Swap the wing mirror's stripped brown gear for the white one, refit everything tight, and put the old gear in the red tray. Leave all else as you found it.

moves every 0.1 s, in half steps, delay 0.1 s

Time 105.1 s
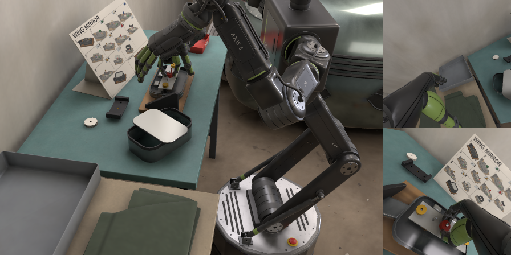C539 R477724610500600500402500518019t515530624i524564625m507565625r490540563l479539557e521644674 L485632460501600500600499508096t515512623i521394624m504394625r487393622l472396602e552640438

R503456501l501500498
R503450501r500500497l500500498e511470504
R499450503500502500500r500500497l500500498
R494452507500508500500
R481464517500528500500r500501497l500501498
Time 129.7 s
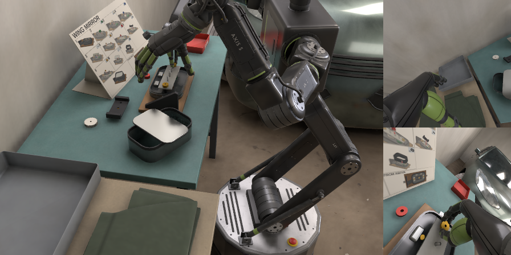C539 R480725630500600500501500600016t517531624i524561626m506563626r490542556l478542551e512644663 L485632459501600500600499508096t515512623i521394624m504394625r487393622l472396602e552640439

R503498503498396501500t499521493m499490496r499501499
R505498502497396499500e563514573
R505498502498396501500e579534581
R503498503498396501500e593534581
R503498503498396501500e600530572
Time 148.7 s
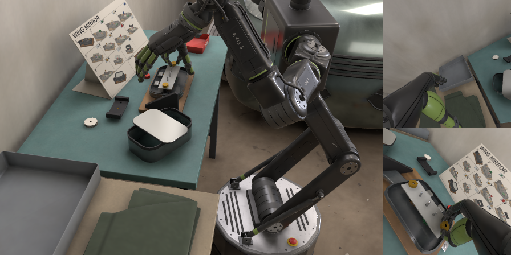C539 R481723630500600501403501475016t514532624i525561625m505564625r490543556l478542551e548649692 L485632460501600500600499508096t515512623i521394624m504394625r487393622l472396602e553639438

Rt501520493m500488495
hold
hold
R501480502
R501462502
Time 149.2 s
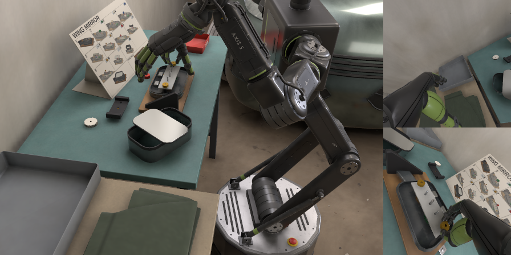C539 R481723630500600500407500464016t514531624i525561625m505564625r490543556l478542551e551649694 L485632460501600500600499508096t515512623i521394624m504394625r487393622l472396602e553639438

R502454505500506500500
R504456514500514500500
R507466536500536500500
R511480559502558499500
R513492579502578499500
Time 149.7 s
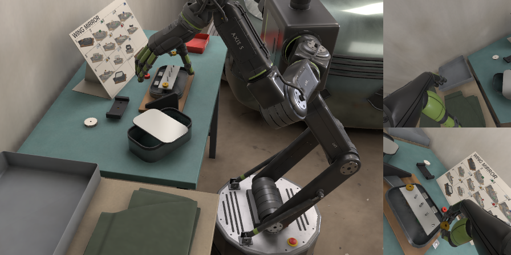C539 R481713636500600500402500483016t514532624i525561625m505564625r490543556l478542551e557650695 L485632460501600500600499508096t515512623i521394624m504394625r487393622l472396602e553639438

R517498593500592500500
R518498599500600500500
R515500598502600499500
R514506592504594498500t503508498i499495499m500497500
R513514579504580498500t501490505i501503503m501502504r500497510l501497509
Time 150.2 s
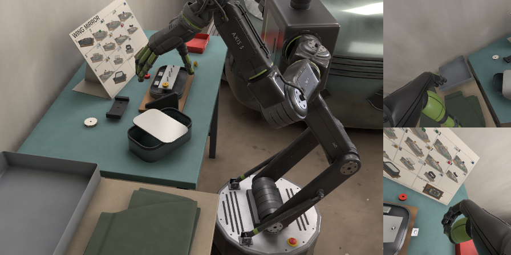C539 R485712661500600499422500563000t514546619i523553623m505554621r490543556l478542551e562652697 L485631460501600500600499508096t515512623i521394624m504394625r487393622l472396602e553639438

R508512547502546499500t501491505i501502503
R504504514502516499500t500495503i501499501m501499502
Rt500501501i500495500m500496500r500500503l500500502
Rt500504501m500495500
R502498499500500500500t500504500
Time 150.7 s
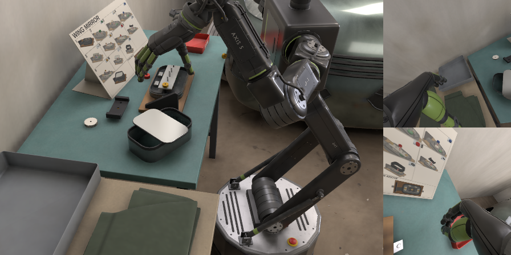C539 R486714669500600500444500583000t515540624i524552625m506553625r490540566l479539560e560651696 L485632460501600500600499508096t515512623i521394624m504394625r487393622l472396602e553639438

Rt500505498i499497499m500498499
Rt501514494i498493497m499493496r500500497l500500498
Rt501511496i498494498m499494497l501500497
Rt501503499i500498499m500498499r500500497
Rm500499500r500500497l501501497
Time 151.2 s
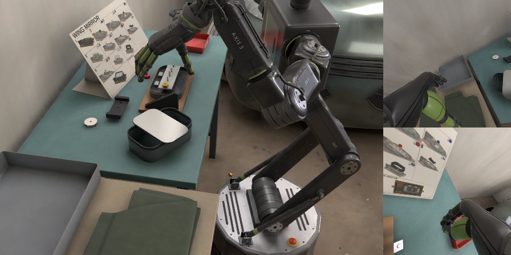C539 R486714669500600500444500583000t515543624i523550625m506550625r490540563l479539558e560651696 L485632460501600500600499508096t515512623i521394624m504394625r487393622l472396602e553639438

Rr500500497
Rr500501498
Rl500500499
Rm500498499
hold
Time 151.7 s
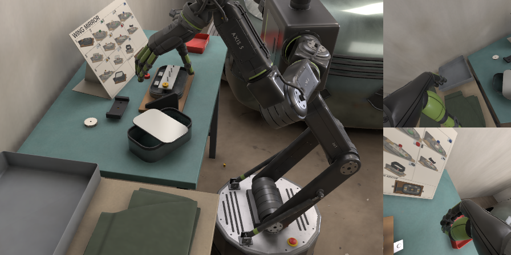C539 R486714669500600500444500583000t515542624i524550625m506551625r490541561l479540555e560651696 L485632460501600500600499508096t515512623i521394624m504394625r487393622l472396602e553639438

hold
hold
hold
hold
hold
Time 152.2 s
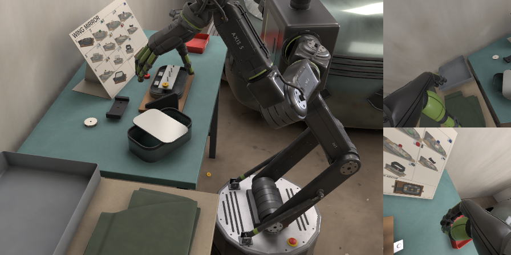C539 R486714669500600500444500583000t515542624i524550625m506551625r490541560l479540555e560651696 L485632460501600500600499508096t515512623i521394624m504394625r487393622l472396602e553639438

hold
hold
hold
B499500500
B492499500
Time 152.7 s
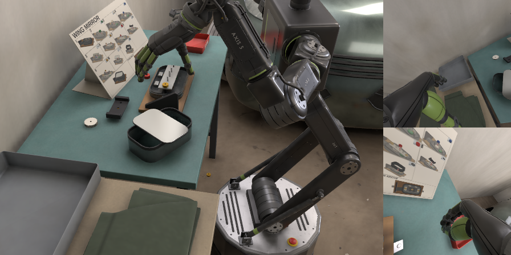C539 R486714669500600500444500583000t515542624i524550625m506551625r490541560l479540555e560651696 L485632460501600500600499508096t515512623i521394624m504394625r487393622l472396602e553639438

B479498500
B465496500
B453495500
B444494501
B440493501
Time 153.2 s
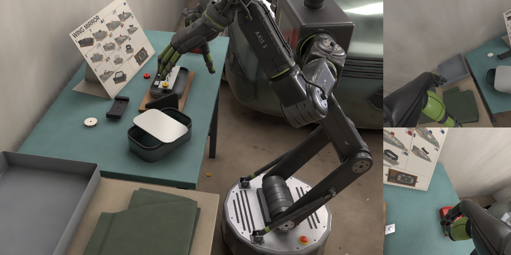C539 R503714672500600500444500583000t515542624i524550625m506551625r490541560l479540555e574652699 L502631463501600500600499508096t515512623i521394624m504394625r487393622l472396602e567639440

B440493501
B444494500
B450495500
B460496500
B472497501
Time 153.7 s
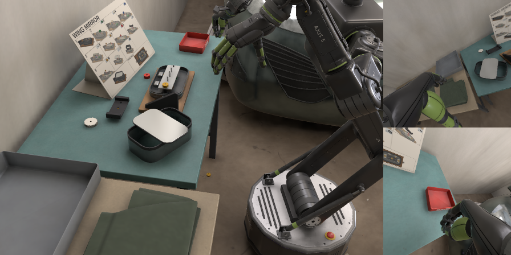C539 R533714678500600500444500583000t515542624i524550625m506551625r490541560l479540555e603651704 L532631469501600500600499509096t515512623i521394624m504394625r487393622l472396602e597639447

B486498500
hold
hold
hold
hold
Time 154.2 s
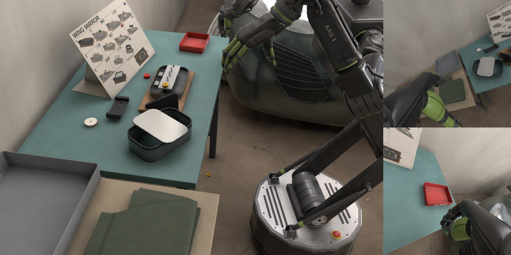C539 R537715678500600500444500583000t515542624i524550625m506551625r490541560l479540555e610651706 L536632470501600500600499509096t515512623i521394624m504394625r487393622l472396602e604639448

hold
hold
hold
hold
hold
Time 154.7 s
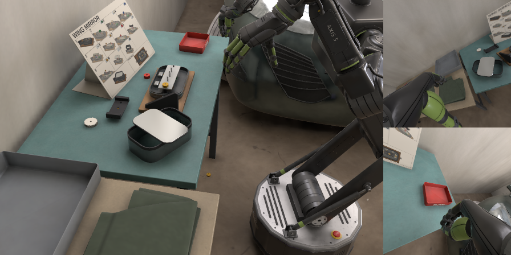C539 R538714678500600500444500583000t515542624i524550625m506551625r490541560l479540555e611651706 L537631470501600500600499509096t515512623i521394624m504394625r487393622l472396602e604639448

R520500506500506500500 L502484499e499486503
R545500513500514500500t500499500i500501501m500502500r500500501l500500501 L504468500e501470506
R571500521500522500500t500489501i500512502m500512501r500500502l500500502 L507456501e498464510
R586502527500528500500t500480501i501523502m501521501r500500504l500499504 L505454502e494464511
R597502532500532500500t500480500i501520499m500521500l500499504 L503452501e495460513
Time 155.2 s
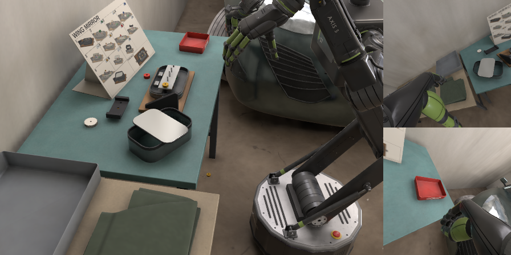C539 R548715682500600500455500589005t515536624i524557627m506557625r490541562l479540556e617654707 L537625469501600500600499508096t515512623i521394624m504394625r487393622l472396602e604635449

R601506532500534500500i499513499 L500454500e498460514
R603516531500534500500r500500502 L502456499e498464514
R600528528501534497500i499502500m500501500e580502493 L502458499e502462514
R586556521501530497500r500499501e549480496 L502468499
R565582513502522499500e507468501 L502476499
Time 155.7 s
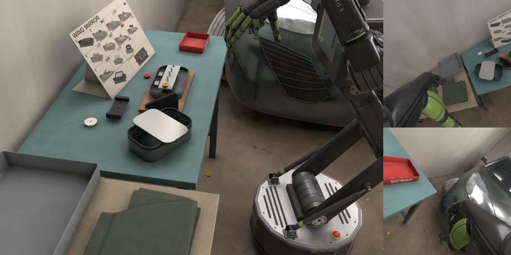C539 R575720690500600500484500599039t515520624i524574626m506575625r490541566l478539560e641659707 L537613470501600500600499508096t515512623i521394624m504394625r487393622l472396602e603624453

R539600505502514499500e459472507 L500488500
R521610497500510500500e414486509
R512614493500506500500e395502505
R511616491500506500500
R512614493500506500500
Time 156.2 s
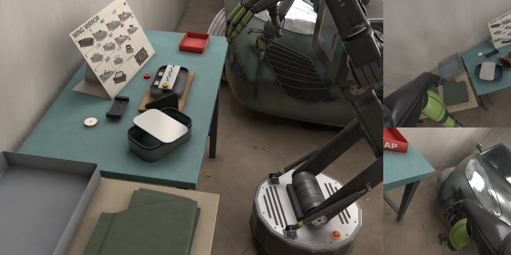C539 R583750690500600500495500600040t515519624i524574626m506574625r490540566l478539560e628654708 L537611470501600500600499508096t515512623i521394624m504394625r487393622l472396602e603622454

R514614492500506500500e410556480
R517612488
R521612484500504500500
R523604483
R531602480500502500500
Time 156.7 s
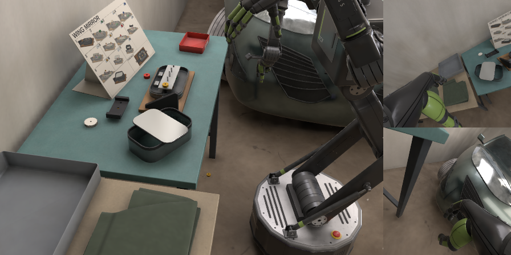C539 R587781686500600500499500600040t515519624i524574626m506574625r490540566l478539560e603670702 L537611470501600500600499508096t515512623i521394624m504394625r487393622l472396602e603622454

R533598477
R536596473
R538594472
R538592472
R536588473
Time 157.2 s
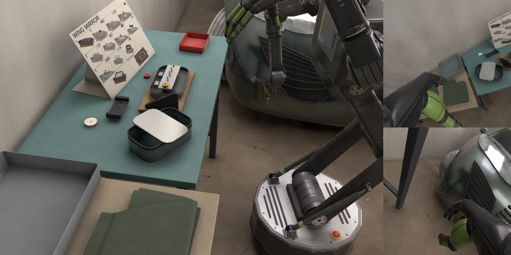C539 R596809679500600500500500600040t515519624i524574626m506574625r490540566l478539560e596692689 L537612470501600500600499508096t515512623i521394624m504394625r487393622l472396602e603622454

R533580475e506570438
R526566480
R521552484
R517538488
R512526493
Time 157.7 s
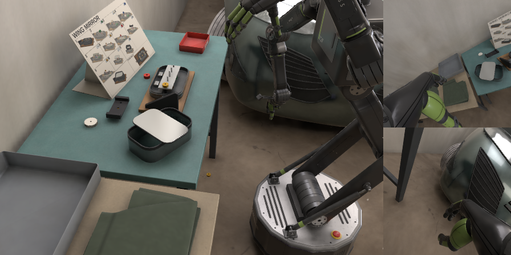C539 R604828673500600500500500600040t515519624i524574626m506574625r490540566l478539560e598710674 L537612469501600500600499508096t515512623i521394624m504394625r487393622l472396602e603622454

R507512497
hold
hold
hold
R500502500 L503500501
R500508500e499510498 L503506501e500510500
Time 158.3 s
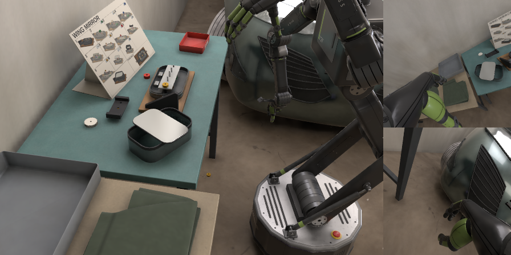C539 R605830672500600500500500600040t515519624i524574626m506574625r490540566l478539560e599713671 L537612469501600500600499508096t515512623i521394624m504394625r487393622l472396602e603622454

R500516500e498518501 L503514501e498518501
R501522502e499524503 L503522501e499524503
R501526502e499528503 L503526501e501528502
R500532500e500536500 L501532502e500534500
R500540500e501540497 L501538502e500540500
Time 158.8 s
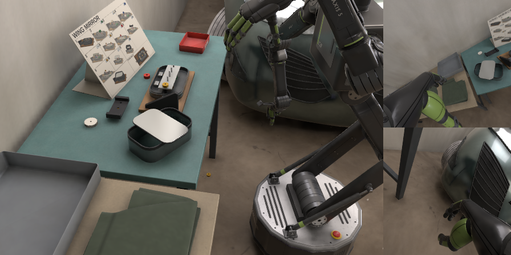C539 R605836672500600500500500600040t515519624i524574626m506574625r490540566l478539560e599718671 L537618469501600500600499508096t515512623i521394624m504394625r487393622l472396602e603627454

R502546499e502546495 L503544501e501544497
R503550501e503550492 L503550501e502548495
R501546502e502546495 L503548501e503546497
R500540500e500542500 L501540502e500542500
R499540498e500542500 L501538502e498540501
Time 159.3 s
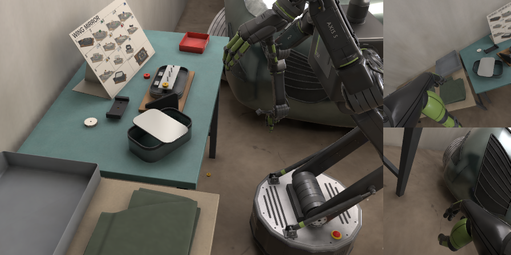C539 R605849672500600500500500600040t515519624i524574626m506574625r490540566l478539560e600730669 L537631469501600500600499508096t515512623i521394624m504394625r487393622l472396602e604639453

R500540500e500542500 L501540502e498542501
R500540500e500542500 L500540500e500542500
R500538500e499540503 L500536500e501538502
R500540500e498542501 L501536502e501540502
R499542503e500542500 L501540502e500542500
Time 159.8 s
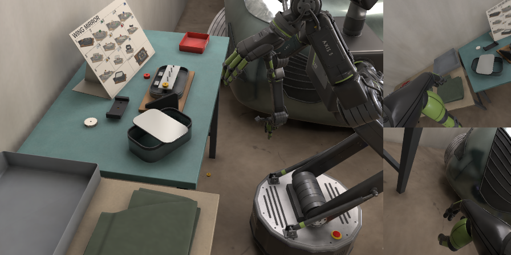C539 R605860672500600500500500600040t515519624i524574626m506574625r490540566l478539560e600741670 L537641469501600500600499508096t515512623i521394624m504394625r487393622l472396602e604650453

R498540501e500542500 L501540502e500542500
R500540500e500542500 L500542500e500542500
R500540500e500542500 L501540502e500542500
R500538500e500540500 L501538502e498540501
R500538500e500540500 L501536502e498540501
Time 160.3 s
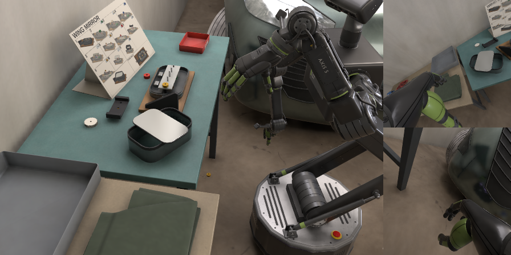C539 R605872672500600500500500600040t515519624i524574626m506574625r490540566l478539560e600752670 L537653469501600500600499508096t515512623i521394624m504394625r487393622l472396602e604662453

R501538502e500540500 L500538500e500540500
R500538500e500540500 L500538500e500540500
R500538500e500540500 L500538500e500538500
R500538500e500540500 L500538500e500538500
R500538500e500540500 L501538502e500538500
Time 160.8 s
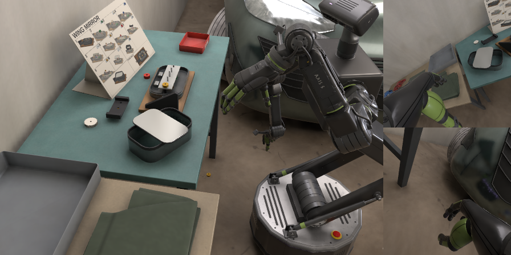C539 R605882672500600500500500600040t515519624i524574626m506574625r490540566l478539560e600763670 L537664469501600500600499508096t515512623i521394624m504394625r487393622l472396602e603672453

R500538500e500540500 L501538502e500538500
R500538500e500540500 L500538500e500540500
R500538500e500540500 L500536500e498538501
R500538500e500540500 L498536501e498538501
R500540500e501542497 L499540503e500540500
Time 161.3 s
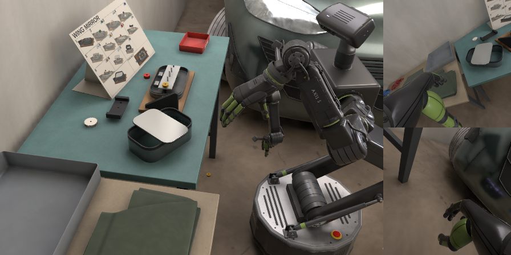C539 R605893672500600500500500600040t515519624i524574626m506574625r490540566l478539560e600774670 L537674469501600500600499508096t515512623i521394624m504394625r487393622l472396602e604683453

R500540500e500540500 L501540502e502540499
R500540500e500542500 L500540500e500542500
R500538500e499540503 L500538500e498540501
R500538500e500540500 L498538501e498540501
R499540503e502540499 L498538501e500538500
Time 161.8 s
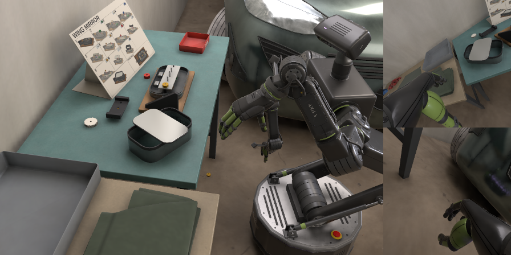C539 R605904672500600500500500600040t515519624i524574626m506574625r490540566l478539560e600785670 L537685469501600500600499508096t515512623i521394624m504394625r487393622l472396602e604694453

R501540502e501540497 L498538501e502538499
R500538500e499540498 L501538502e502540499
R499536498e498538501 L501536502e500538500
R500538500e501540502 L500538500e500540500
R500538500e501540502 L498538501e498540501
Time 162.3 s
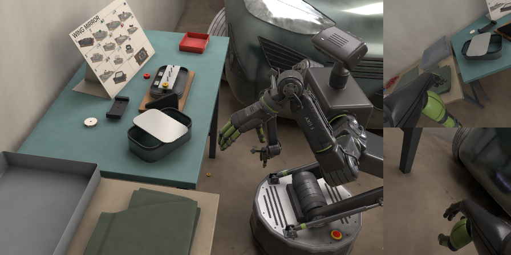C539 R605915672500600500500500600040t515519624i524574626m506574625r490540566l478539560e600795669 L537696469501600500600499508096t515512623i521394624m504394625r487393622l472396602e604705453

R500538500e500540500 L498538501e498540501
R500538500e500540500 L498538501e500538500
R500540500e500540500 L500538500e502540499
R500536500e499538503 L500536500e501538502
R500530500e496534506 L500530500e497534503
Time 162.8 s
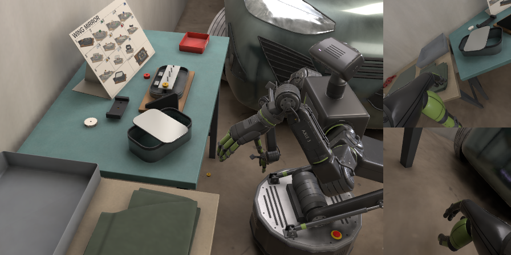C539 R605925672500600500500500600040t515519624i524574626m506574625r490540566l478539560e600806670 L537706469501600500600499508096t515512623i521394624m504394625r487393622l472396602e604715453

R498522501e495528509 L499524503e496528506
R500518500e498520505 L499516503e499520503
R501512502e500512500 L498510501e500510500
Re501506497
hold
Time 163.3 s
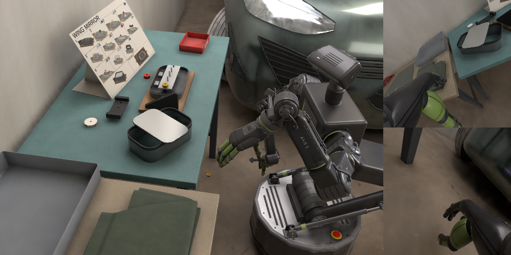C539 R605930672500600500500500600040t515519624i524574626m506574625r490540566l478539560e599813671 L537711470501600500600499508096t515512623i521394624m504394625r487393622l472396602e603722454

hold
B500498503
B502493512
B506485526
B509477540
B511470551
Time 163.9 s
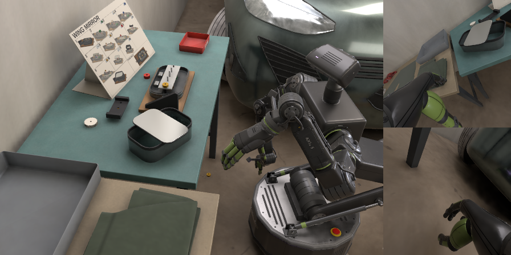C539 R598930674500600500495500600040t515519624i524574626m506574625r490540566l478539560e594813672 L541712468501600501599499514096t515512623i521394624m504394625r487393622l472396602e606722456

B513465560
B516460568
B517458573
B518457575
B517457575
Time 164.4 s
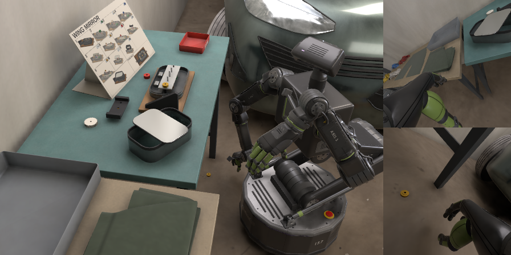C539 R564930679500600500471500596040t515519624i524574626m506574625r490540566l478539560e563813676 L559711466500600500593499537096t515512623i521394624m504394625r487393622l472396602e625722469

B516459572
B515463566
B513468557
B510473546
B507480534
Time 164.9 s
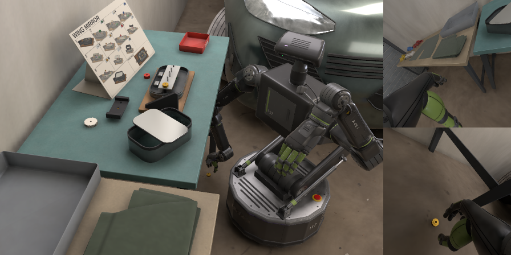C539 R528931675500600500447500585040t515519624i524574626m506574625r490540566l478539560e524813671 L578711468500600500580499560096t515512623i521394624m504394625r487393622l472396602e643722490

B505487522
hold
hold
hold
hold
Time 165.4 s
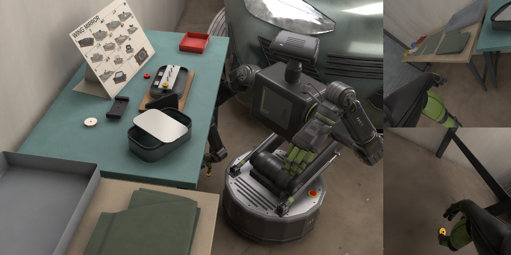C539 R523930674500600500444500583040t515519624i524574626m506574625r490540566l478539560e519813670 L581712468500600501578499563096t515512623i521394624m504394625r487393622l472396602e644722493

hold
R501502502
R509510509
R519518518
R523524523
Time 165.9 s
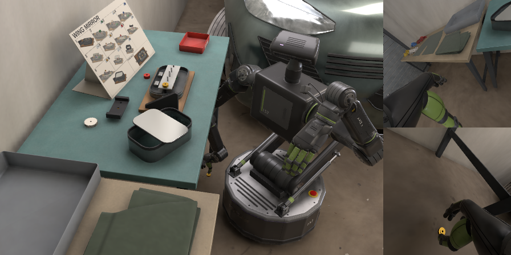C539 R524932675500600500444500583040t515519624i524574626m506574625r490540566l478539560e520814670 L581711468500600501578499563096t515512623i521394624m504394625r487393622l472396602e644722493

R521528523
R515532515
R507532506
R501530502
R501526502
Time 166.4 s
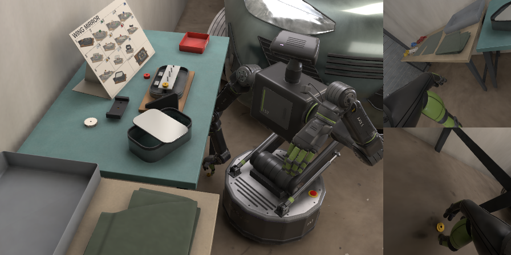C539 R528940679500600500444500583040t515519624i524574626m506574625r490540566l478539560e528820668 L581711468500600501578499563096t515512623i521394624m504394625r487393622l472396602e644722493

R502514499
R500504500
hold
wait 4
R499500498
hold
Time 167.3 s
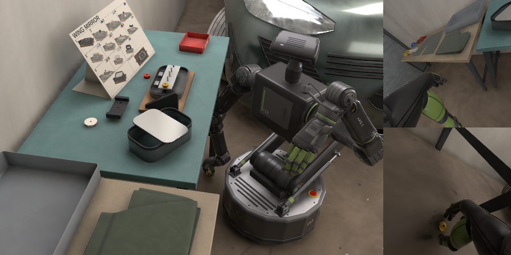C539 R528943679500600500444500583040t515519624i524574626m506574625r490540566l478539560e532822666 L581711468500600501578499563096t515512623i521394624m504394625r487393622l472396602e644722493

hold
hold
R500502500
R500506500
R500508500
R500510500
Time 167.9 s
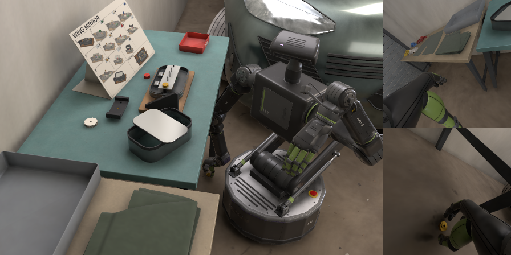C539 R528944679500600500444500583040t515519624i524574626m506574625r490540566l478539560e533823665 L581711468500600501578499563096t515512623i521394624m504394625r487393622l472396602e644722493

R500510500
R500510500
R500510500
R502510499
R502500499i500501500
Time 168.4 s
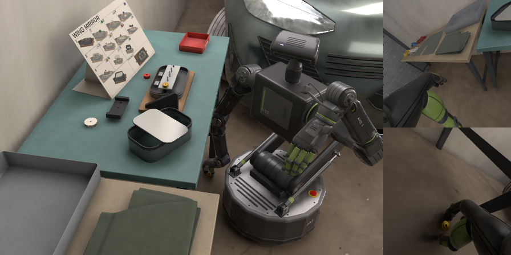C539 R528946679500600500444500583040t515519624i524574626m506574625r490540566l478539560e537825664 L581712468500600501578499563096t515512623i521394624m504394625r487393622l472396602e644722493

hold
hold
hold
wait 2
R501498502t500499501
R502498504t500504501i500495500m500495500
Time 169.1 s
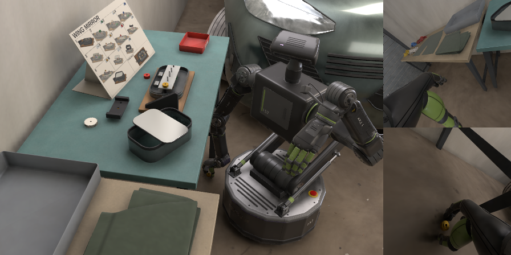C539 R528946679500600500444500583040t515520624i524574625m506574625r490540566l478539560e537825664 L581712468500600501578499563096t515512623i521394624m504394625r487393622l472396602e644722493

Rt500505500
Rt500506500i500494500m500495500
Rt500506500i500494500m500495500
Rt500505500i500495500m500495500
Rt500505500i500494500m500495500
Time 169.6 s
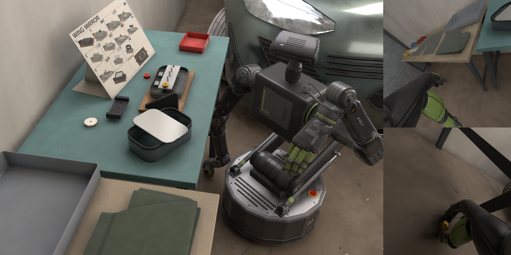C539 R528946680500600500444500583026t515526625i524567626m506567625r490540566l478539560e537824664 L581711468500600501578499563096t515512623i521394624m504394625r487393622l472396602e644722493

Rt500506500i500494500m500495500
Rt500505500i500494500m500495500
Rt500505498i500497499m500498499
Rt501514495i499494497m499495497r500501498l500501498
Rt502522492i498491496m499491495r500500497l501500497
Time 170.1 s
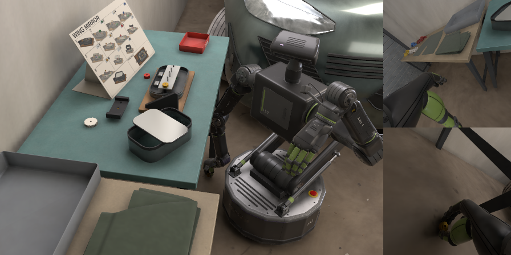C539 R528946680500600500444500583019t515528625i524562626m507563626r490540566l478539560e536824664 L581712468500600501578499563096t515512623i521394624m504394625r487393622l472396602e644722493

Rt502524492i498489496m499490496l501501497
Rt502522493m500490496r500500497l501501497
Rr500500497
Rl500500498
Rr500500497l500500498
